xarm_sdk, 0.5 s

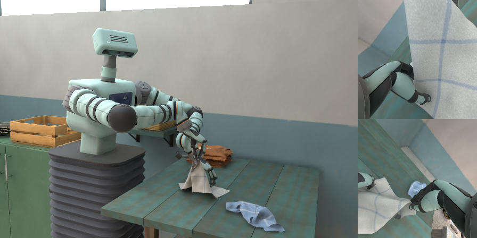R 502 -66 968, 0 0 -100, 100 -1 0, 0, tips 13 32 106, 18 43 106, 4 41 106. L 491 65 815, 2 0 -100, -100 7 -2, 50, tips 13 -8 105, 18 -71 105, 3 -70 105. Base. Camera 926 -1256 1324, -39 91 -16, 92 40 3
right.set_servo_cartesian([501.8, -66.0, 967.6, -179.9, 0.3, 89.3])
right.set_gripper_position(0)
right.move_thumb(12.6, 32.3, 105.5)
right.move_index(18.0, 42.7, 105.6)
right.move_middle(4.1, 41.2, 105.8)
left.set_servo_cartesian([491.3, 65.1, 814.9, -179.0, 0.2, -94.0])
left.set_gripper_position(524)
left.move_thumb(12.5, -8.2, 105.0)
left.move_index(17.7, -70.6, 105.5)
left.move_middle(3.3, -70.4, 105.4)
base.move(0.0, 0.0, 0.0)

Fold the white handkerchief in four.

right.set_servo_cartesian([501.9, -66.0, 967.6, -179.9, 0.3, 89.3])
right.move_thumb(13.5, 44.5, 101.8)
right.move_index(16.9, 34.6, 102.8)
right.move_middle(3.7, 37.7, 104.2)
left.set_servo_cartesian([491.5, 65.3, 810.6, -179.0, 0.1, -94.1])
left.set_gripper_position(479)
left.move_thumb(12.6, -11.7, 104.0)
left.move_index(17.7, -68.6, 105.5)
left.move_middle(3.4, -67.2, 105.3)
